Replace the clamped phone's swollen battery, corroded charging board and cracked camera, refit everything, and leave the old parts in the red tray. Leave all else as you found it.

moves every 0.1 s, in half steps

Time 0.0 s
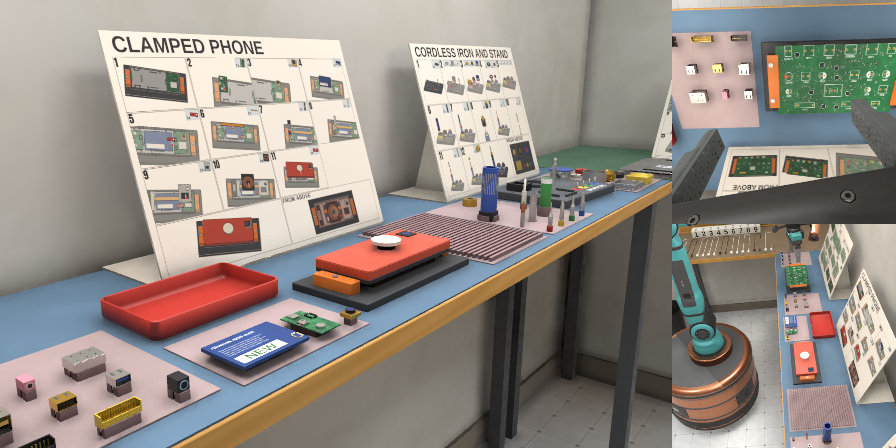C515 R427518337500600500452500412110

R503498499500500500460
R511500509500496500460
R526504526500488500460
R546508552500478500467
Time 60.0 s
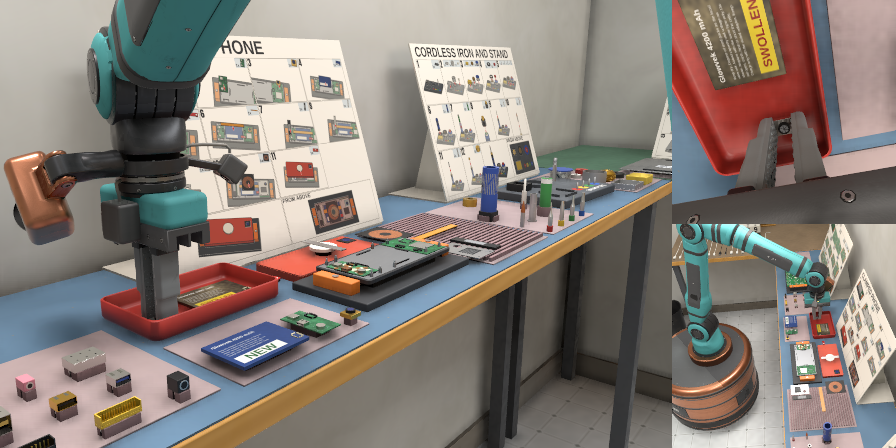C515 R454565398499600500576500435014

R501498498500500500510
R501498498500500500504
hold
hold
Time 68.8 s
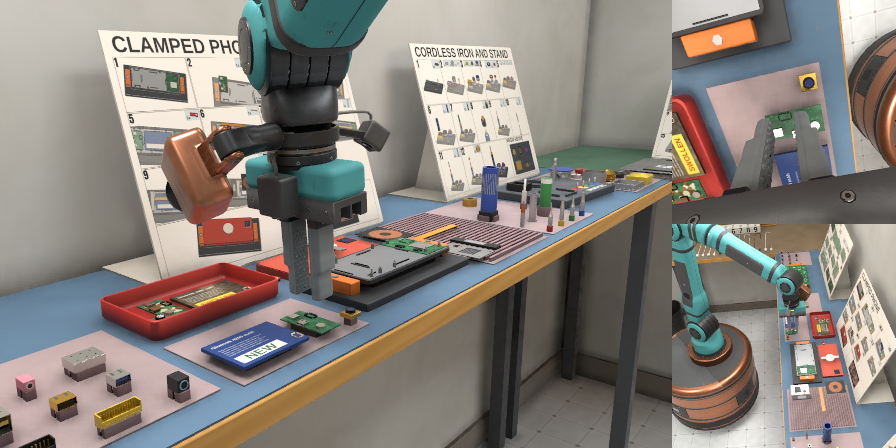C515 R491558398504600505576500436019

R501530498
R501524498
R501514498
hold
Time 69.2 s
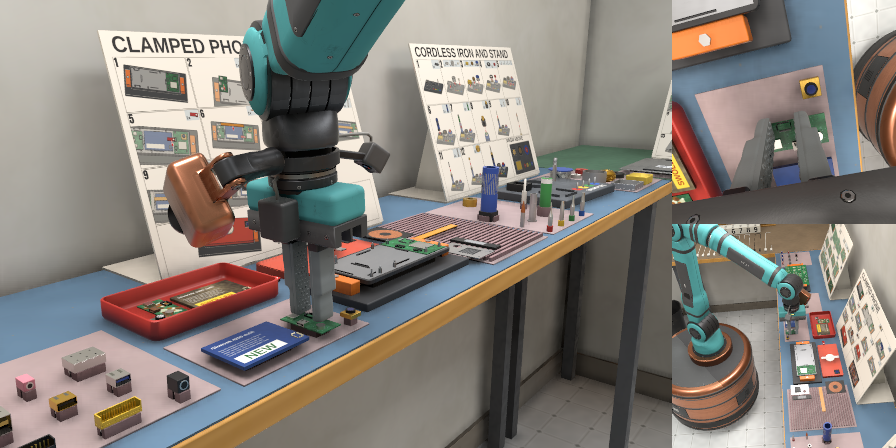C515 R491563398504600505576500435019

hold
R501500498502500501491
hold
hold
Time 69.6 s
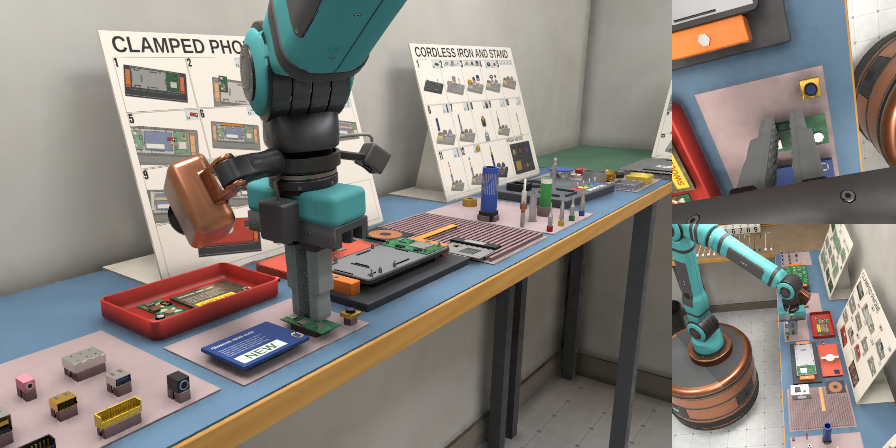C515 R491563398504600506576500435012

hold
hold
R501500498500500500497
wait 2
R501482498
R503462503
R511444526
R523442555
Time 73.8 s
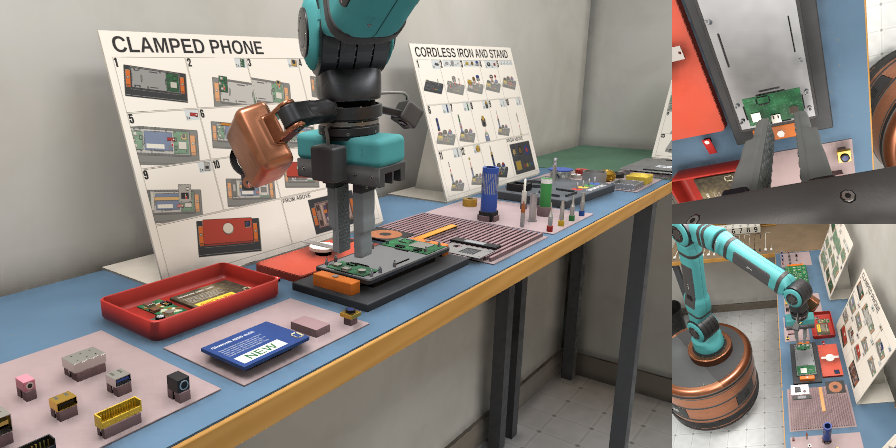C515 R502554418502600504577501436018

R494500380494502504500
R495516403494500504500
R497524434
R499522467
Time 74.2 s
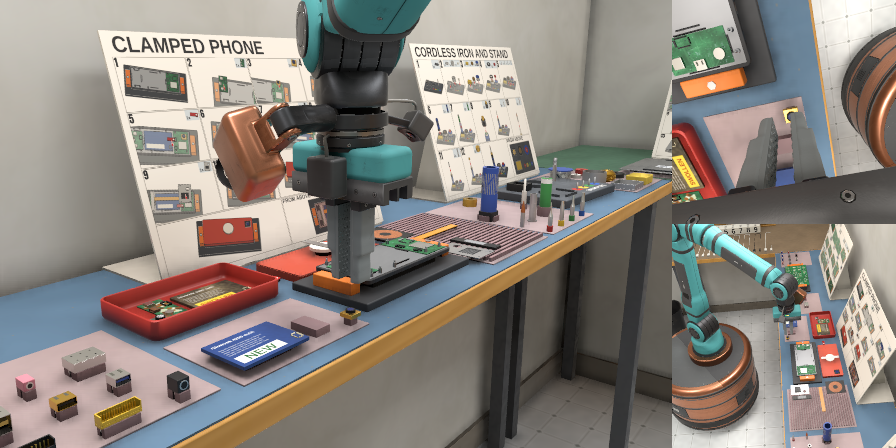C515 R501556400500600501577501436013

hold
hold
R502496496
hold
hold
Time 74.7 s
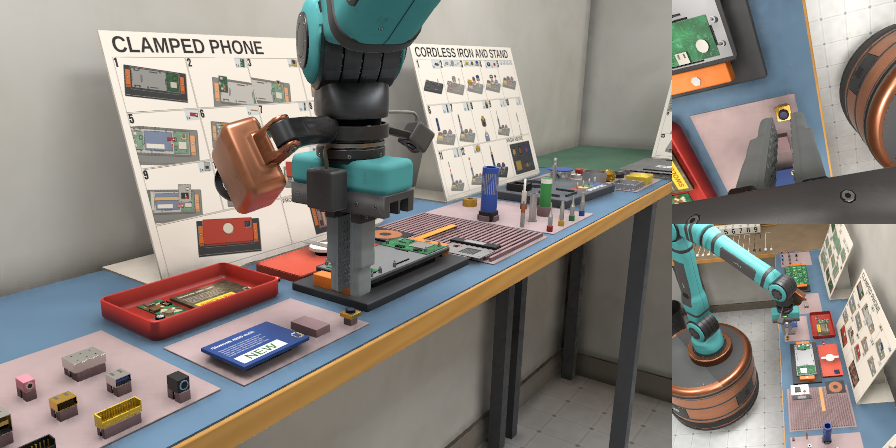C515 R501557398500600501577500436013

hold
R501512498500504500500
R501524498
R501530498500504500500
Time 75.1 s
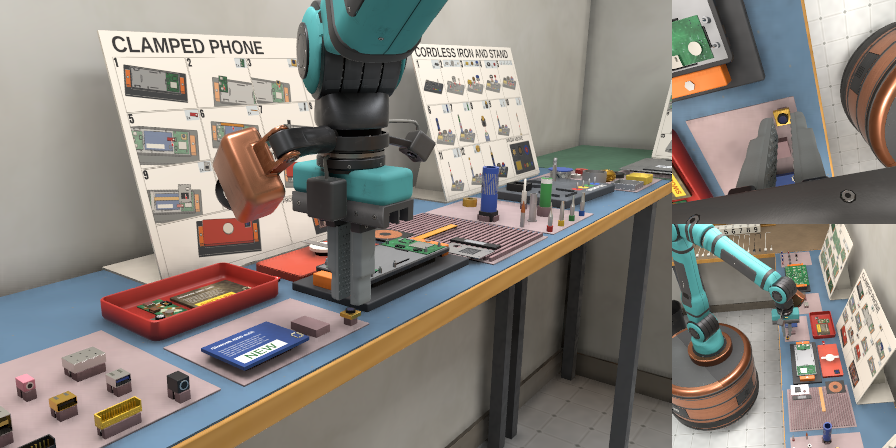C515 R501560398500600500576500434013

R499524497
R499514497
hold
hold
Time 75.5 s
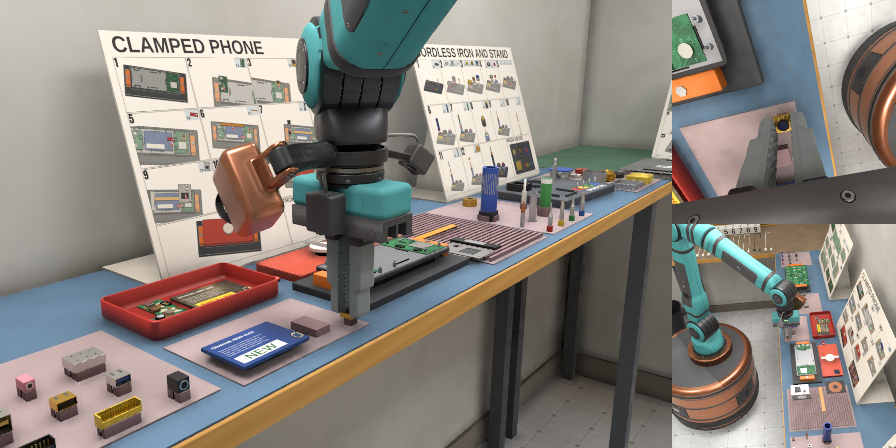C515 R501563398500600500575500434013

hold
R501500498500500500495
hold
hold
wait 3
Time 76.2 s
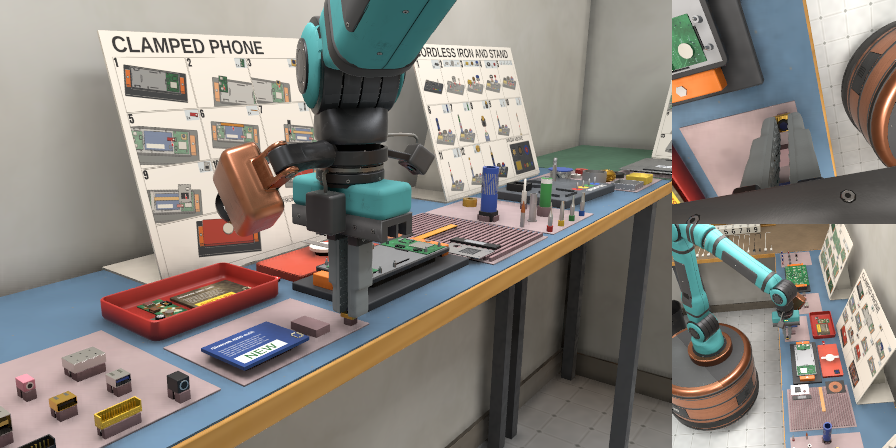C515 R501563398500600500575500434009

R502480501
R504460506
R515444532
R526446563
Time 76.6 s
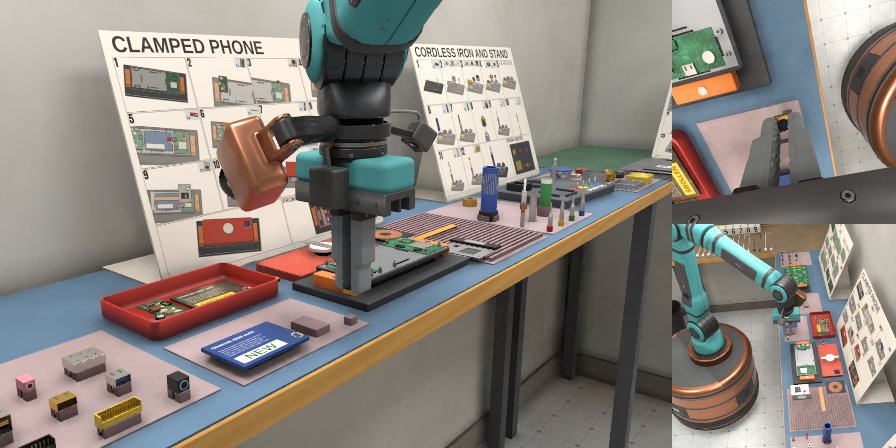C515 R502556402500600501575500434009

R535464593
R540482606
R543492609
R543494609
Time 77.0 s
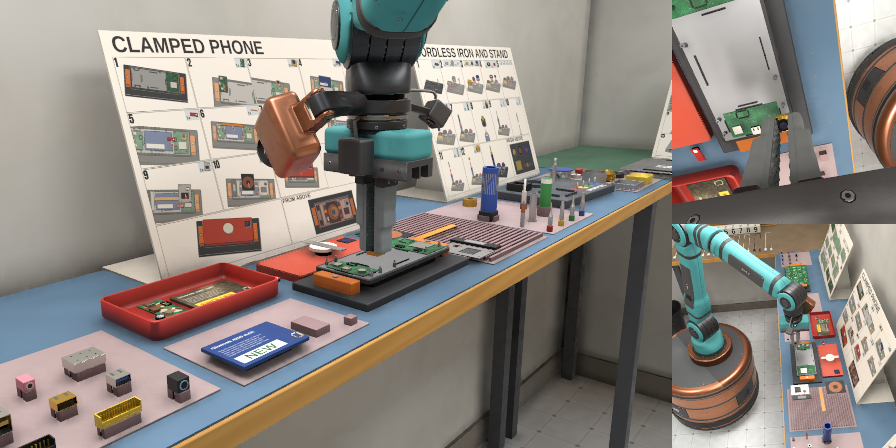C515 R509553421500600500575500434009

R542496611
R542498611
R543500609
R540502601
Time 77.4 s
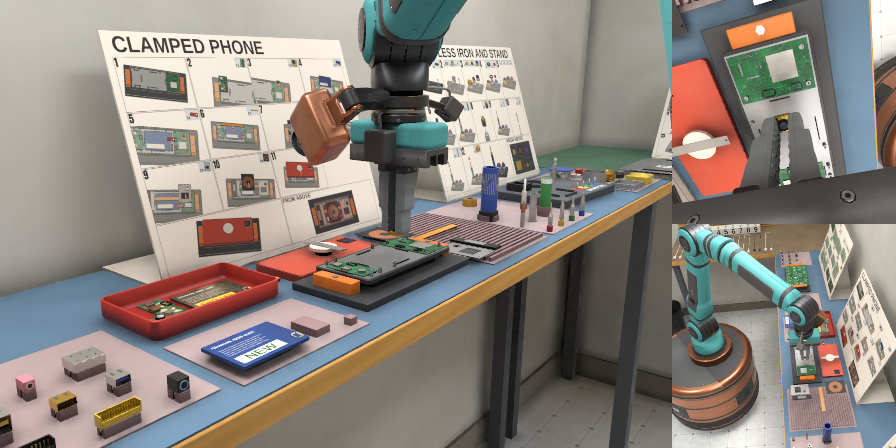C515 R516553442500600500575500434009

R532510579
R521518552
R509514525
hold
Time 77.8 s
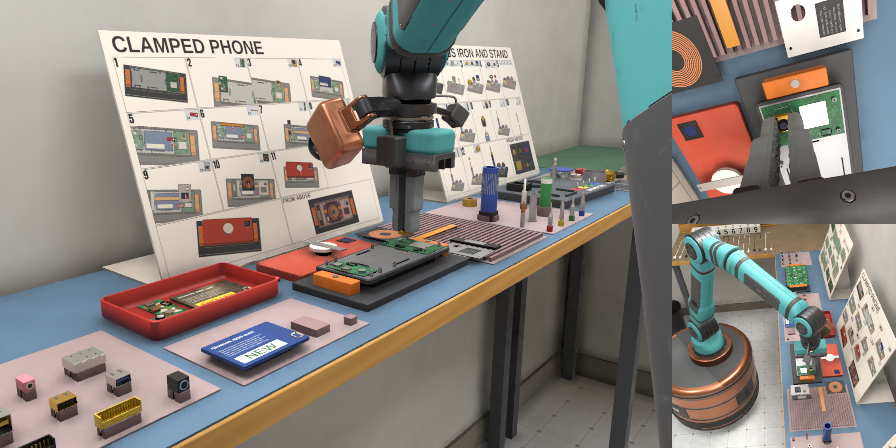C515 R520556451500600500575500434009

R503498499
hold
hold
R499504497
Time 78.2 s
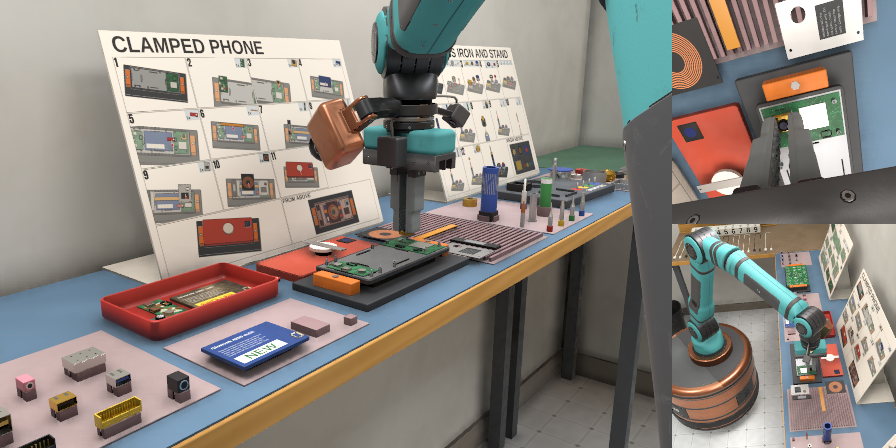C515 R520556451500600500575500434009

R499510497
R499514497
R501514498
R501512498
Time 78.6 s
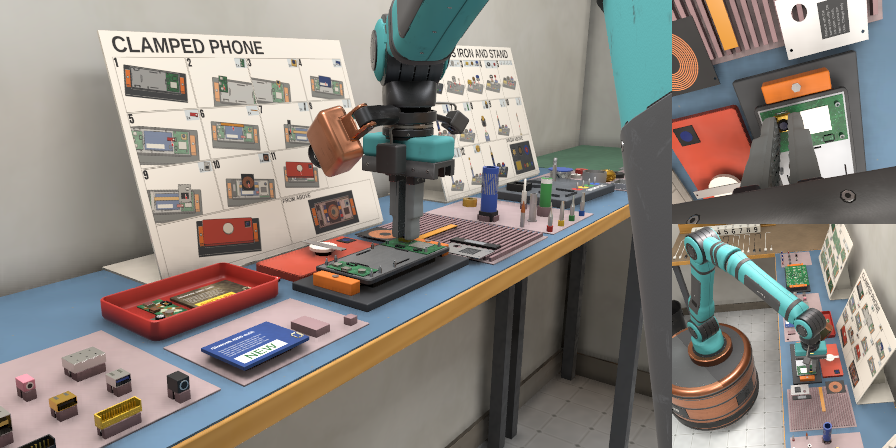C515 R520558451500600501575500434009

R501516498
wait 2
R501506498
R501500498500500500504
R501498498
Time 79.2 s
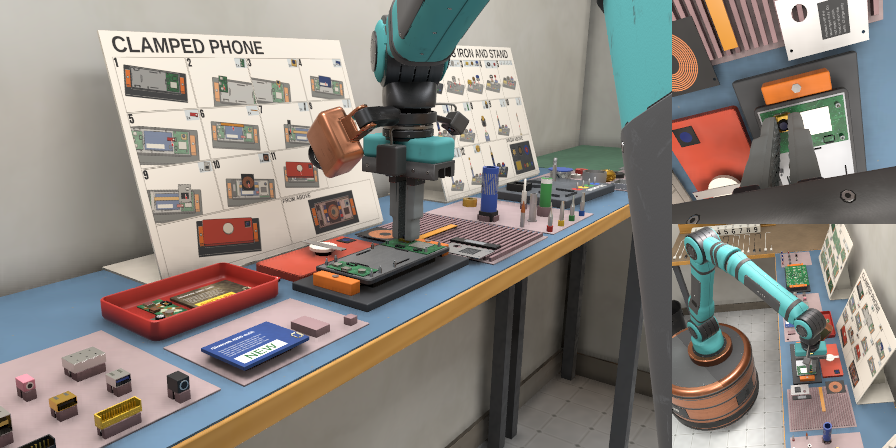C515 R520559451500600501575500434009

hold
hold
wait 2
R498482490
R490466478
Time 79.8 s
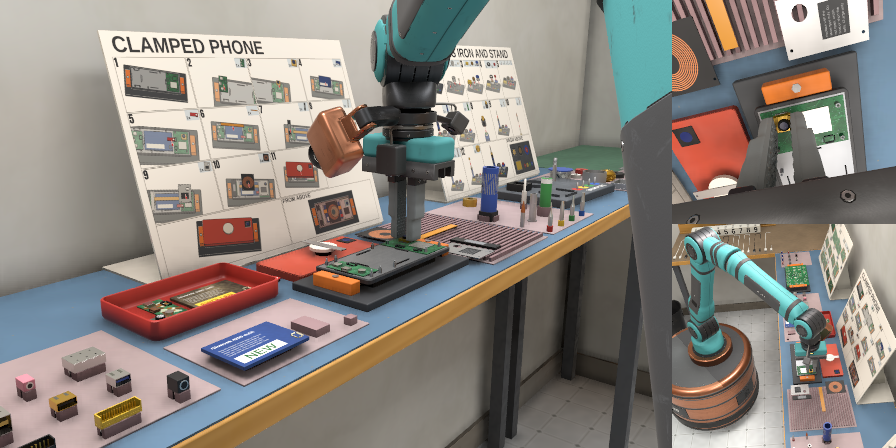C515 R520558451500600500575500434013

R473462450
R456470423500500500540
R443484403500498500540
R439490397499498502540
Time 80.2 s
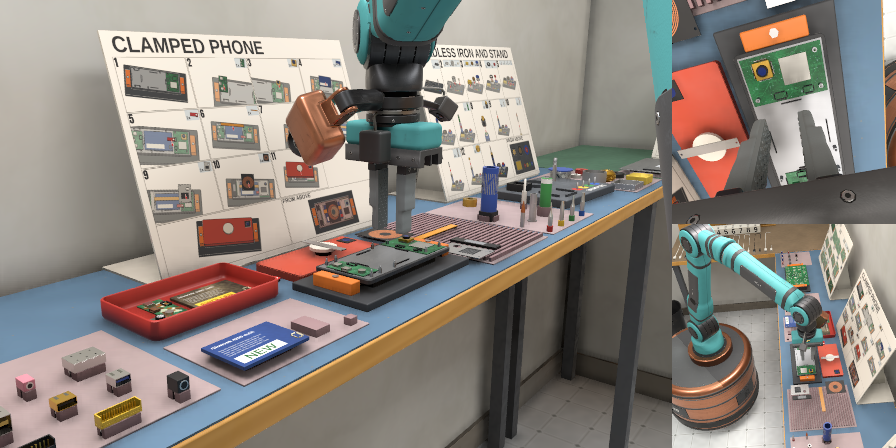C515 R513553439500600501575500434036

R440496395499498502528
R440498395
R439498392
R439496392
